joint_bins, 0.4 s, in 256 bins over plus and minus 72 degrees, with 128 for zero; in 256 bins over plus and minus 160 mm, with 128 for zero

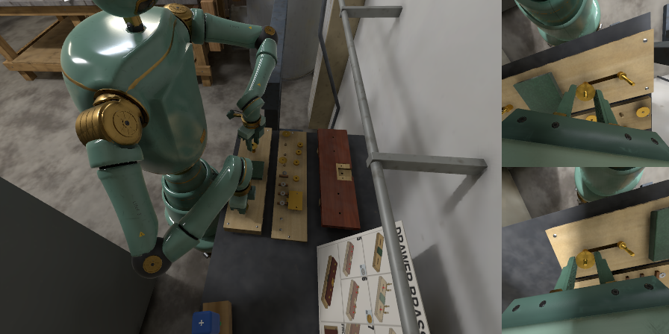R joints 29 47 -44 129 97 -130 106, 334 -226 82, 0 0 -100, 1 100 0, 33. L joints 82 21 -105 116 96 -94 98, 331 44 82, -1 0 -100, 50 87 0, 34. Torso joints 327. Base. Camera 451 -567 811, -13 56 -82, 99 14 -6

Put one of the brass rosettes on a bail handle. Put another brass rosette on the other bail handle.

121 124 132 124 119 131 120 116 123 127 127 124 123 130 125 115 128 128 128 128
